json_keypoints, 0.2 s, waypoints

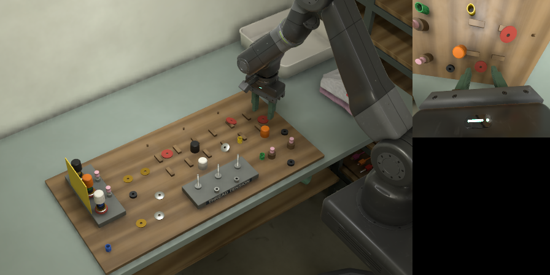R 540 29 830, 0 0 -100, 96 27 -1, 46. Base. Camera -524 936 2091, 59 -39 -70, -55 -83 0
{"arm": {"points": [540.4, 28.9, 950.2, 508.1, 19.9, 830.3, 571.6, 37.4, 830.0]}, "base": [0.0, 0.0, 0.000]}

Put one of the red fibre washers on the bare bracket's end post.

{"arm": {"points": [540.2, 27.3, 937.5, 507.9, 18.3, 817.7, 571.3, 36.1, 817.4]}}
